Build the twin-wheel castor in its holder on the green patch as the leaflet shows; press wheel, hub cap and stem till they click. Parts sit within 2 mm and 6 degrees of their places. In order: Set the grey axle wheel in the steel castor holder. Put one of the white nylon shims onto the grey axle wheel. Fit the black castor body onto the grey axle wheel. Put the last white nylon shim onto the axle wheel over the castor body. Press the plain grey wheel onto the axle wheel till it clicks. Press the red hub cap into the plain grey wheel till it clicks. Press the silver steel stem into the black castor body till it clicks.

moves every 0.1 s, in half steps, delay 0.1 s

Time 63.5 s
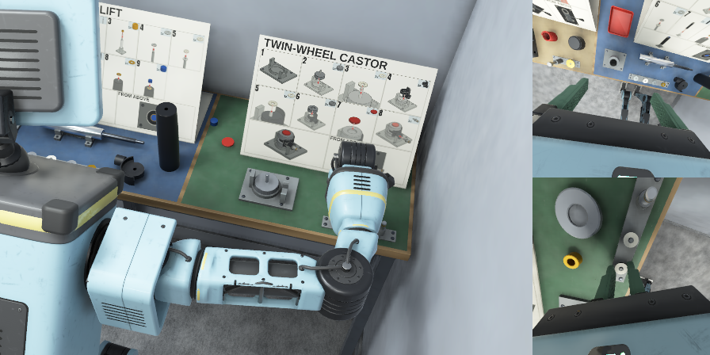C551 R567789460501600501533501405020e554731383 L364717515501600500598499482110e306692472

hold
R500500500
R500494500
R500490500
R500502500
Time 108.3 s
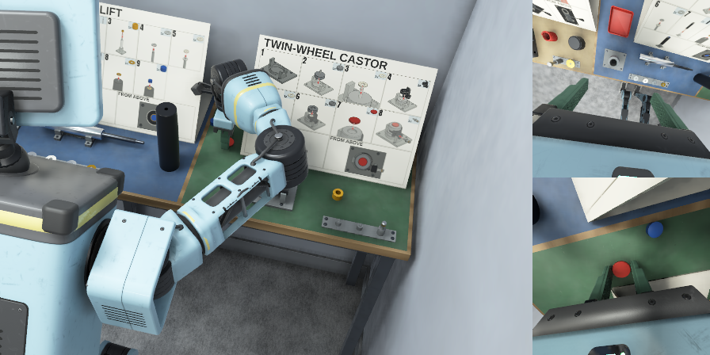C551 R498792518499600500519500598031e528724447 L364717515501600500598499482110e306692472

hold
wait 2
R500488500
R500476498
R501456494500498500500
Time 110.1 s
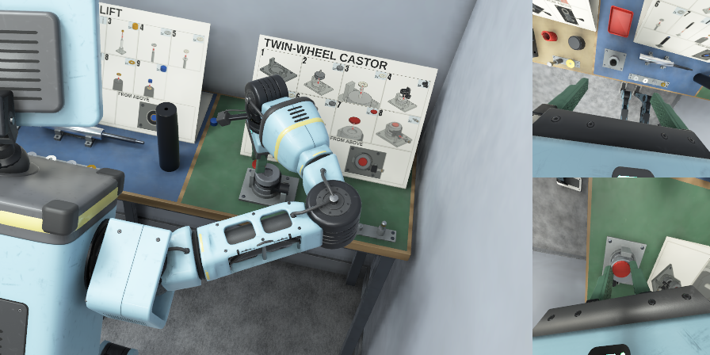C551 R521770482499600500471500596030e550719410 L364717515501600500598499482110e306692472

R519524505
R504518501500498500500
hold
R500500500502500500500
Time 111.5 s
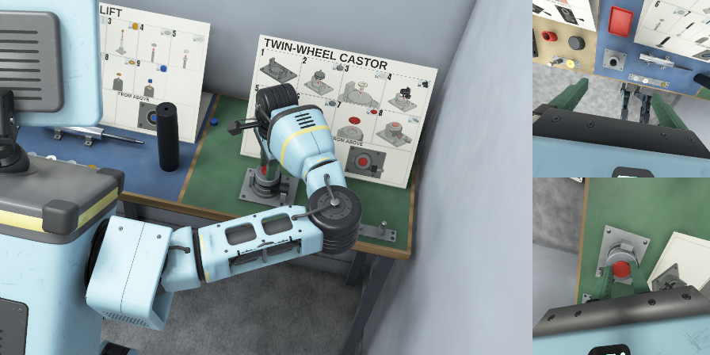C551 R523776482499600500468500595030e550722410 L364717515501600500598499482110e306692472

R500528498
R500534498
R500534500
hold
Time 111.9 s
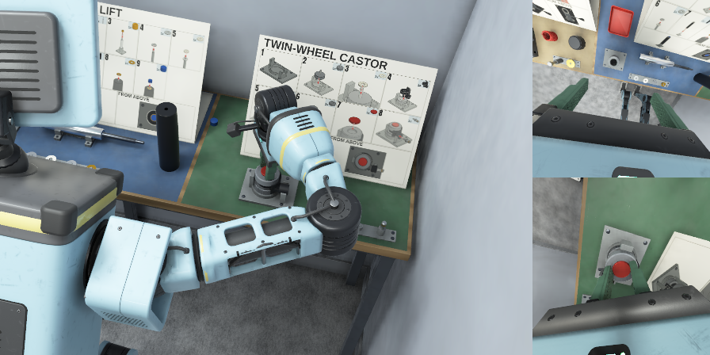C551 R523777482499600501468499595030e550722410 L363717515501600500598499482110e306692472

R502526498
R502520498e500496498
R500510498
R500502500
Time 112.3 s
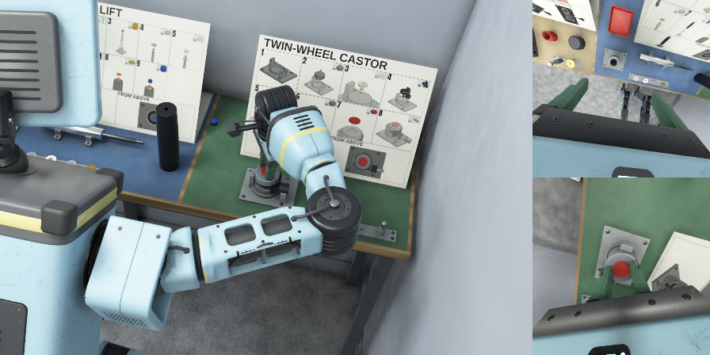C551 R523777482499600501468499595030e550721409 L363717515501600500598499482110e306692472

R500494500
R500490500
R500490500
hold
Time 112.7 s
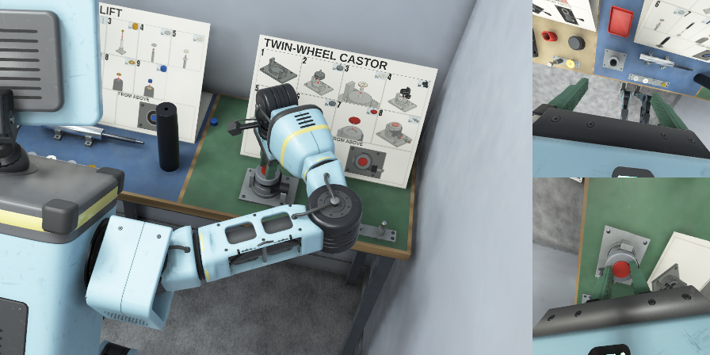C551 R523776482499600500468500595030e550721410 L364717515501600500598499482110e306692472

R500498500
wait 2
R500502500
R500506500
R500508500
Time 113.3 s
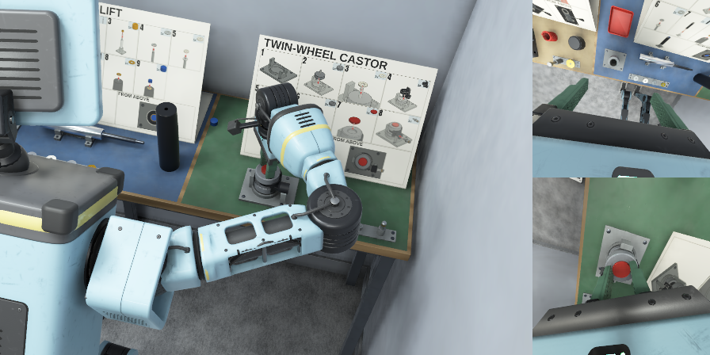C551 R523776482499600500468500595030e550721410 L364717515501600500598499482110e306692472

R500506500
hold
R500500498500500500510
hold
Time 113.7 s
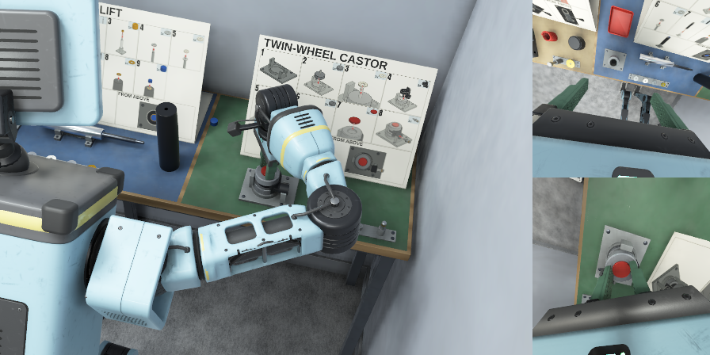C551 R523777482499600500468500595030e550721409 L364717515501600500598499482110e306692472

R500500500
hold
hold
hold
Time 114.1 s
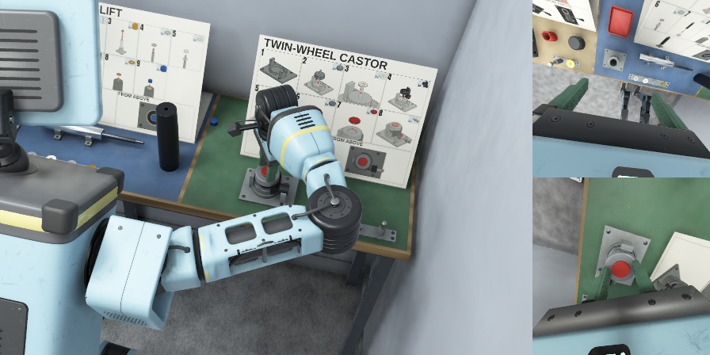C551 R523777482499600500468500595040e550721409 L364717515501600500598499482110e306692472

R500498500
R502490500498496500500
R508480497498492502485
R521482491495482505500
R532488483491472508500
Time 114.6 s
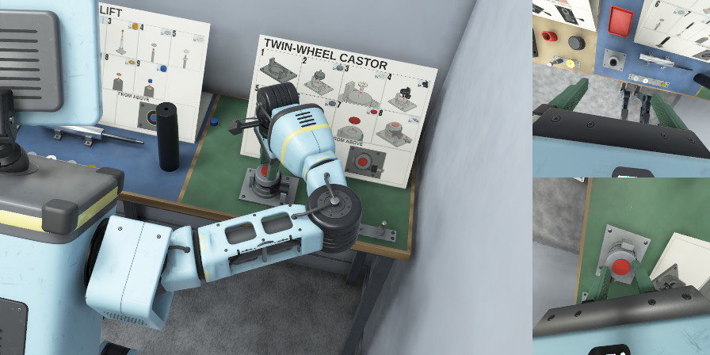C551 R524774482498600499465500594035e550721409 L364717515501600500598499482110e306692472

R536494482489466510500
R536500482489466508500
R536502482489466508500
R537502480489466510500
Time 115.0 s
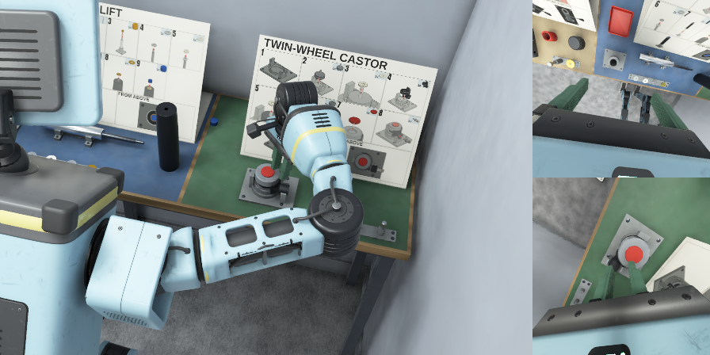C551 R532773478493599489441504581025e551722408 L364717515501600500598499482110e306692472

R537502480489464510500
R536502482491464508500
R536500482489466506500
R538500482489466506500
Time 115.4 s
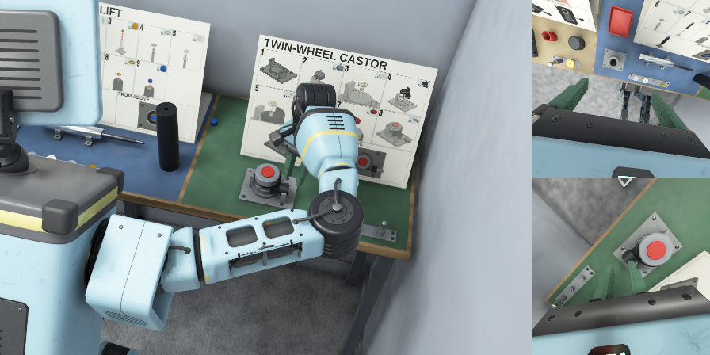C551 R540773474490597480421505562025e551722408 L364717515501600500598499482110e306692472

R538502482489466506500
R539502479487466506500e495492507
R539502479487464504500
R540500481488464504500
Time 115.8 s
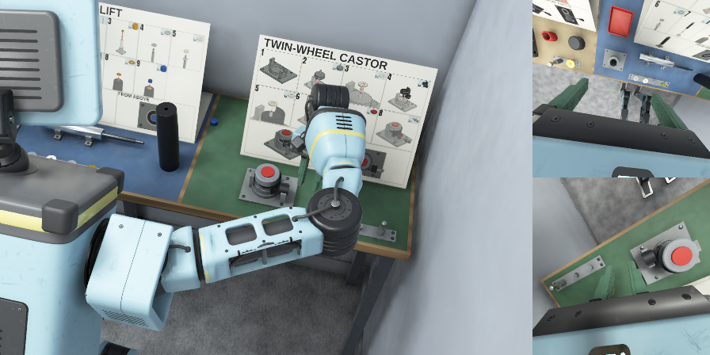C551 R549773469492594468408505539025e550722410 L364717515501600500598499482110e306692472

R541500481488466504500
R541500481486466502500
R541500481486464500500
R542500483488464500500
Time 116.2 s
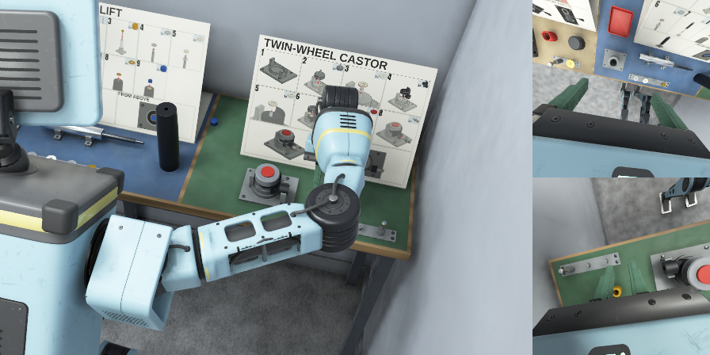C551 R556773466498591459401505516025e550722411 L364717515501600500598499482110e306692472

R542500483488466500500
R541500481486466500500
R542500483486464498500
R542500485488464498500
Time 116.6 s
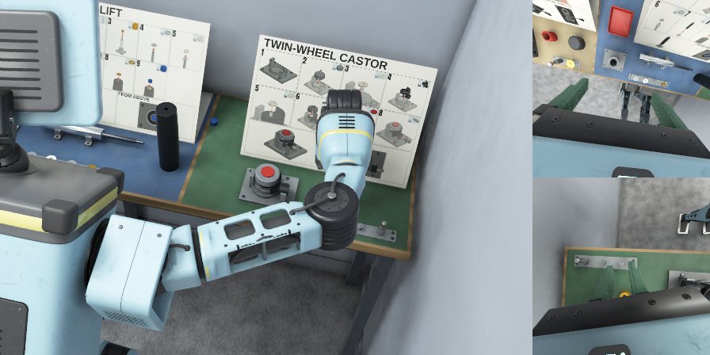C551 R566774462510587452401505489025e549722412 L364717515501600500598499482110e306692472

R542500483488464498500
R542500483487466496500
R542498485487466496500
R542498485487466496500
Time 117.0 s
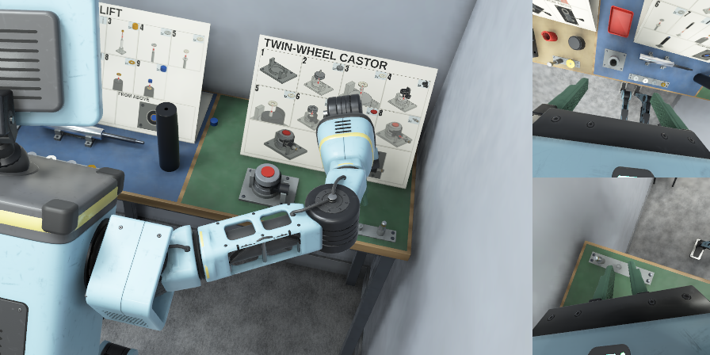C551 R576774458527581448409505459025e550722410 L364717515501600500598499482110e306692472

R542500485487466494500
R542502487487464494500
R542504487487464496500e503496481
R542506487487468496500e505498479
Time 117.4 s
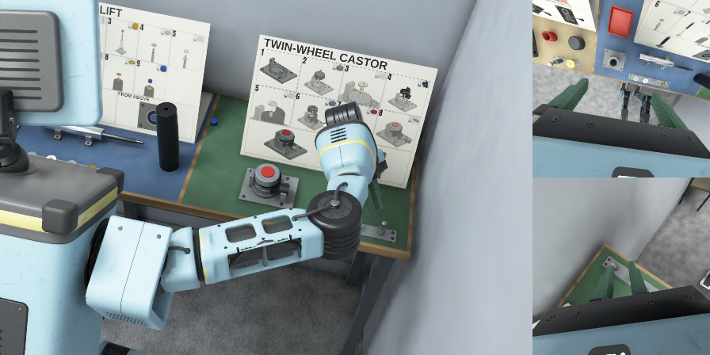C551 R586774455544575450423503436025e551722406 L364717515501600500598499482110e306692472

R531510491491476497500
R519516493494484499500
R508512497
R502504500
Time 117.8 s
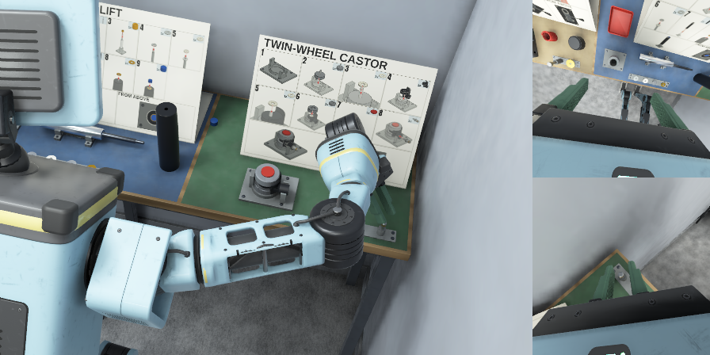C551 R592776453553571453434499425025e552724404 L364717515501600500598499482110e306692472

hold
hold
hold
R503508504502500498500
R503518506
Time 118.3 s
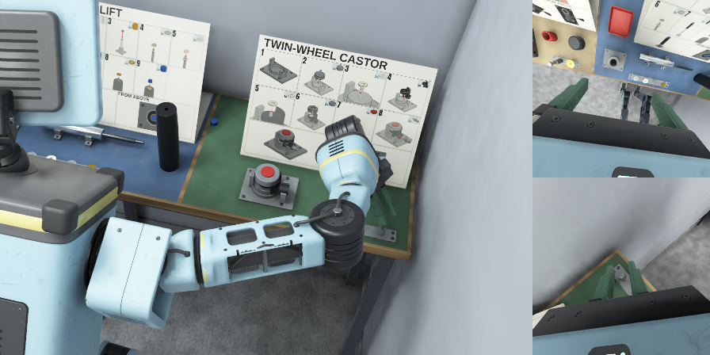C551 R592777454553571454434500425025e552724404 L364717515501600500598499482110e306692472

R503530506502500500500
R503536504
R502530500
R500520498
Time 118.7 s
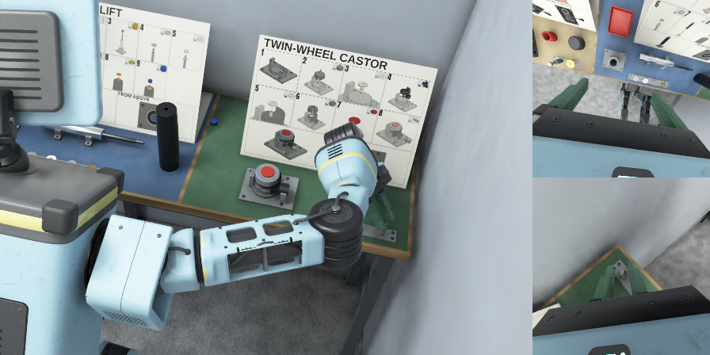C551 R592784454554571454434501425025e552725405 L364717515501600500598499482110e306692472

hold
R500502500
R500500500500500500475
hold
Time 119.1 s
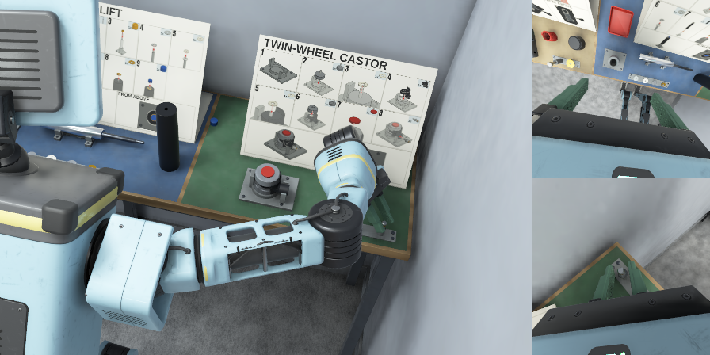C551 R592785454554571454434501425017e551726406 L364717515501600500598499482110e306692472

R500500500
hold
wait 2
R500490500
R500478500
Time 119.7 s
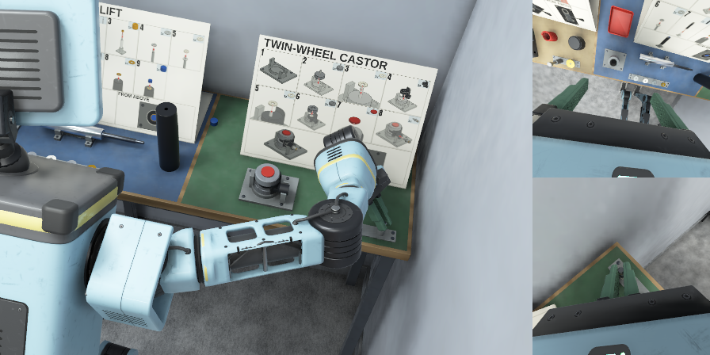C551 R592785454554571454434501425010e552726405 L364717515501600500598499482110e306692472

R500472500
R498470502
R493466505503498508500
R483466509507494515500
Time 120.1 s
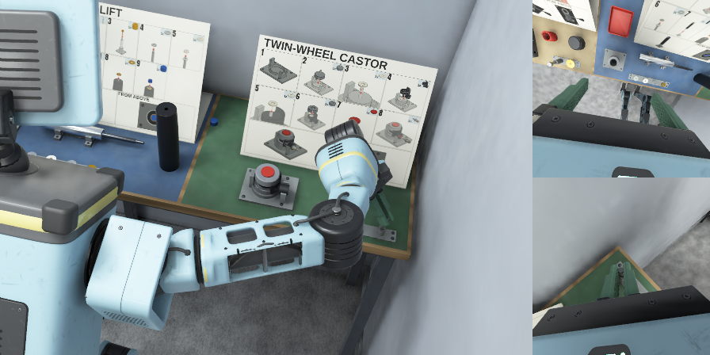C551 R592778455553572455434501424010e552724404 L364717515501600500598499482110e306692472

R476478512512492524500
R470494513515492530500
R468504515515492532500
R466508516515492532500
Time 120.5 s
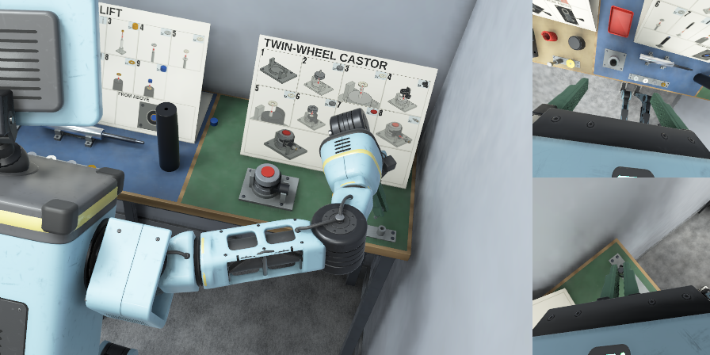C551 R586775457541584465440496420010e552724400 L364717515501600500598499482110e306692472

R466510516515492532500
R468510515516490534500
R468510515516490534500
R468508515517492532500
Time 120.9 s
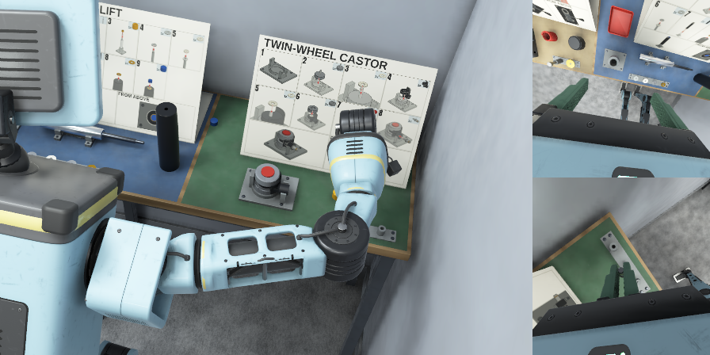C551 R579777461520595477447491416010e553725397 L364717515501600500598499482110e306692472

R468506515517492532500
R468506515516490534500
R468506513516490534500
R468504513515492532500
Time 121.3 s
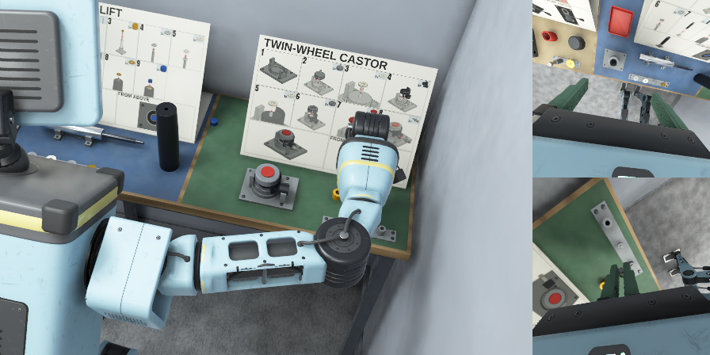C551 R572778464497599490456490411010e553726394 L364717515501600500598499482110e306692472

R468504513515492532500
R468504515515490532500e502500498
R468504513515490532500e502500498
R468502513515492532500e502504500
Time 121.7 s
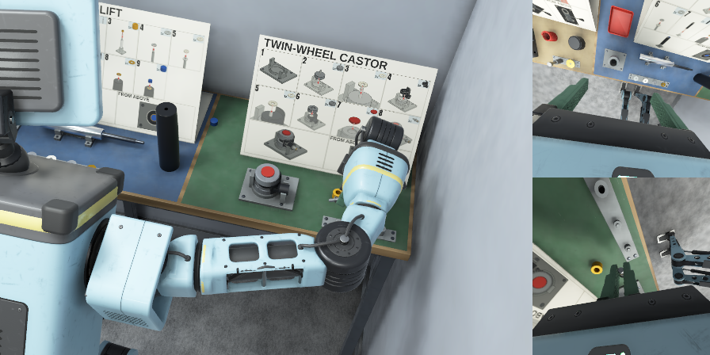C551 R565779467473596500465491407010e553726394 L364717515501600500598499482110e306691472

R468504513515492532500e500508502
R466502514517490532500e503506504
R466502514517490532500
R464504514516492534500
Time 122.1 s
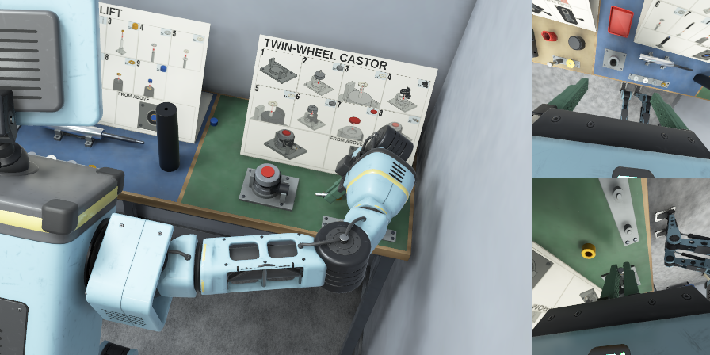C551 R557779470450586509474495404010e553728394 L364717515501600500598499482110e306692472

R458512515515492532500
R456522515515492528500
R463526510509494517500
R475526506
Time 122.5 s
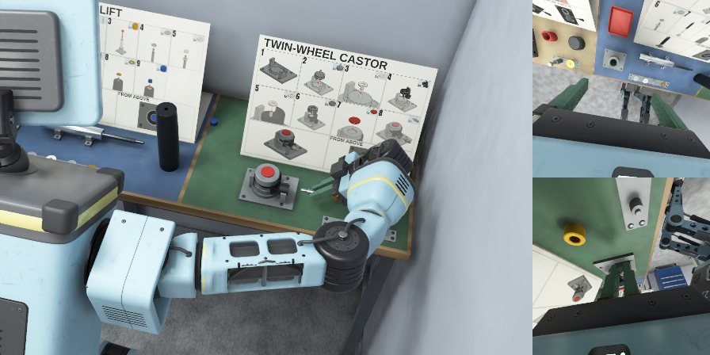C551 R549782473433573513480500402010e553730396 L364717515501600500598499482110e306692472

R486514502500500502500
hold
hold
hold
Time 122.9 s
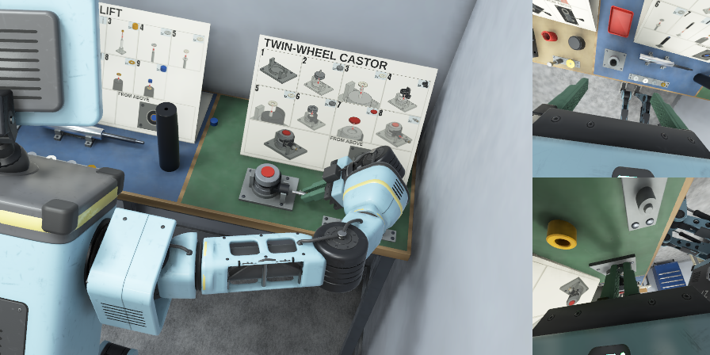C551 R546785474431571514481500402010e553731397 L364717515501600500598499482110e306692472

hold
hold
R500502500
hold
R500500500
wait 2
R494498503500498500500
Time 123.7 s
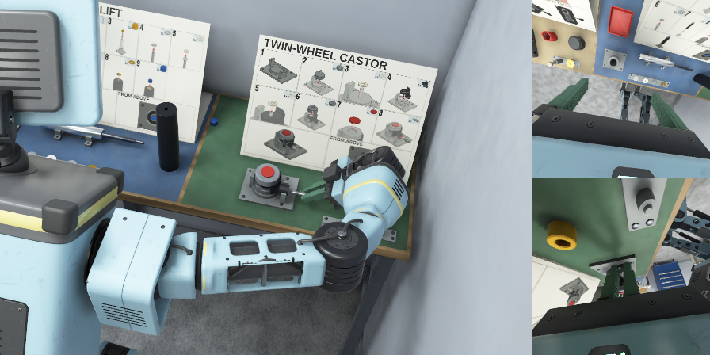C551 R546785474431571514481500402010e553731397 L364717515501600500598499482110e306692472

R490498504
R487498504
R484500503
R484500503
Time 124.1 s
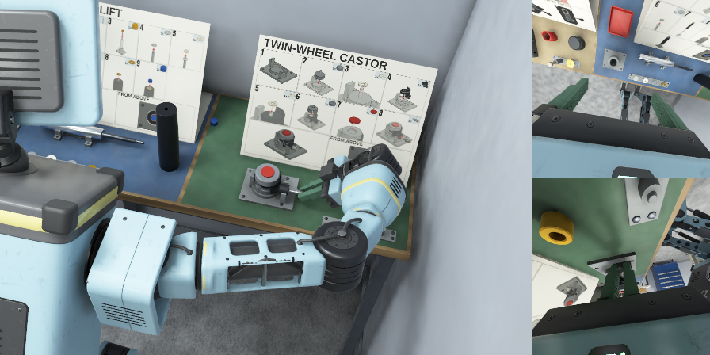C551 R543785474431571513482500402010e553731397 L364717515501600500598499482110e306692472

R482500503
R482500503
R482500503
R479500506500500502500
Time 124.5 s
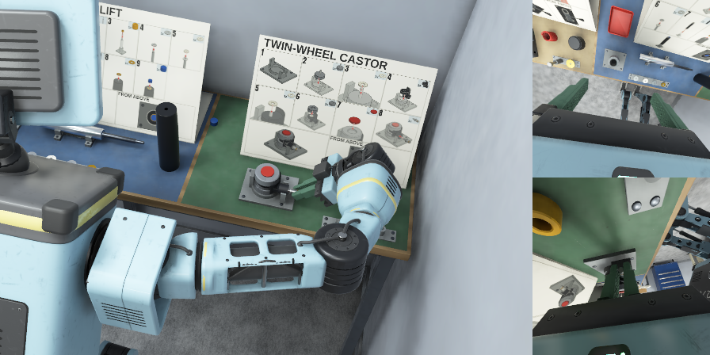C551 R539785475431571513481500402010e553731396 L364717515501600500598499482110e306692472

R477500506
R469500507
R464500506
R462500506
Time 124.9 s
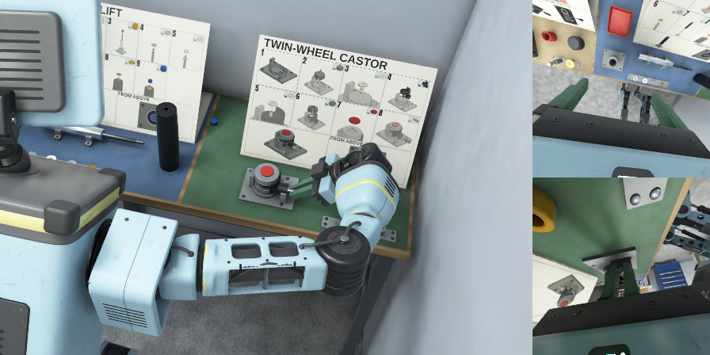C551 R539785475431571515480500402010e553731395 L365717515500600500598500482110e306692472

R464500506
R470500505
R478500504
R488500502
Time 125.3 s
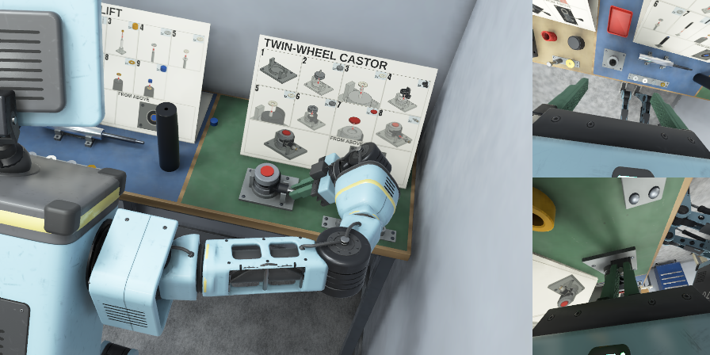C551 R539785475431571514480500402010e553731395 L364717515500600500598500482110e306692472

R496500501
R502500500
R508500499
R508500499
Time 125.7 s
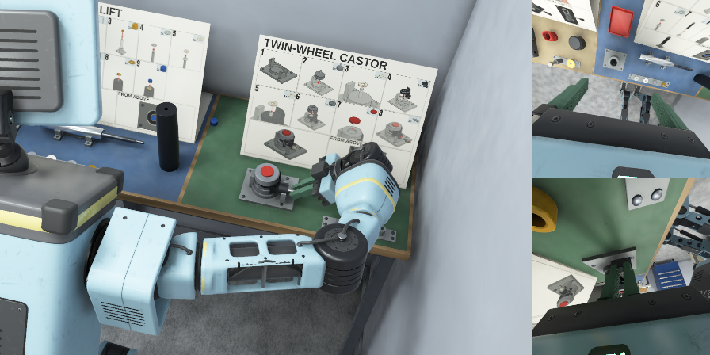C551 R540785475430570513482500402010e553731396 L363717515501600500598499482110e306692472

hold
hold
hold
hold
R498500500
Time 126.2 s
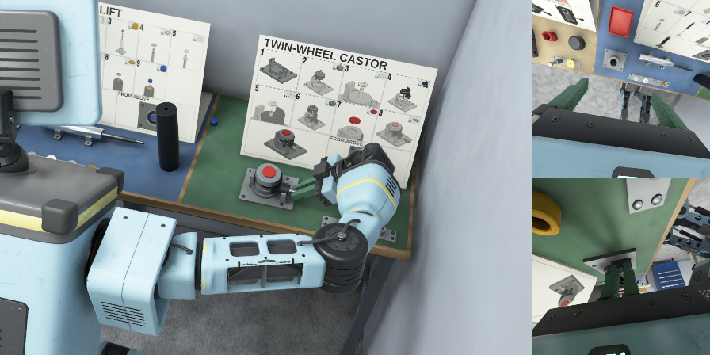C551 R540785475430570513481500402010e553731396 L364717515501600500598499482110e306692472

R496500501
hold
R498500500500500500513
hold
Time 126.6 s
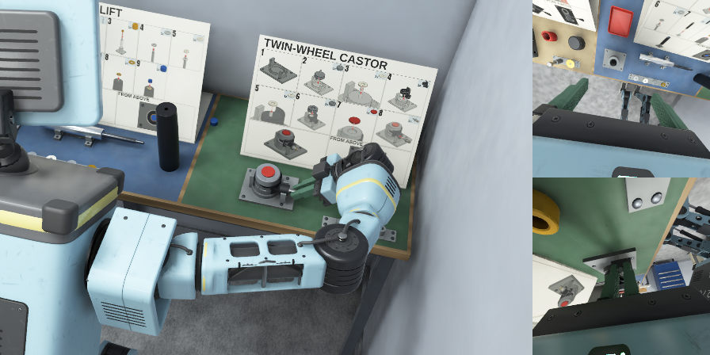C551 R540785475430570513481500402010e553731396 L364717515501600500598499482110e306692472

hold
hold
R500498500
R500490500
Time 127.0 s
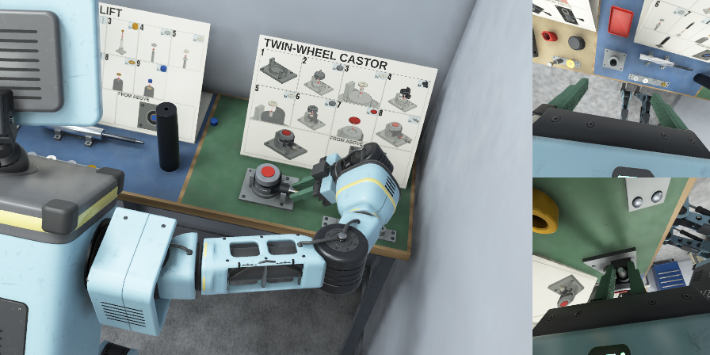C551 R539785475430570513481500402023e553731396 L364717515501600500598499482110e306692472

R500480500
R508470499e502486498
R520462497
R541456491
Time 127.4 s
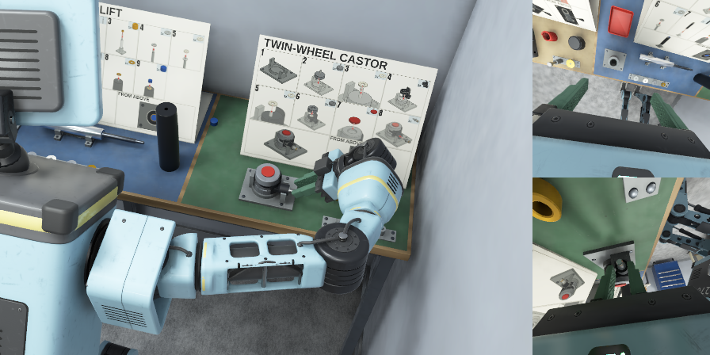C551 R541779475430570514481500402023e553729395 L364717515501600500598499482110e306692472

R561456488
R563456488
R553460489
R536468494
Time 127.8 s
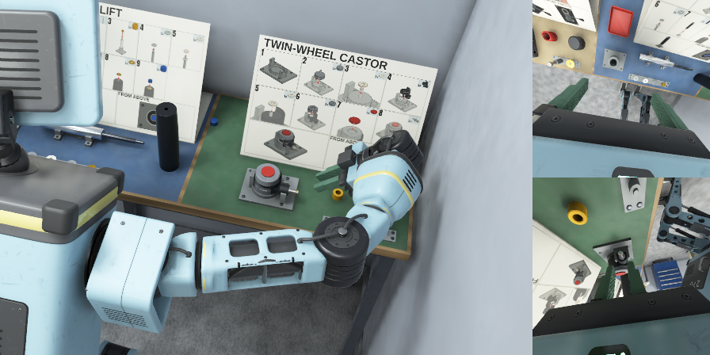C551 R554769472430570514481500402023e553727398 L364717515501600500598499482110e306692472

R518478497
R506490499
hold
R500500500
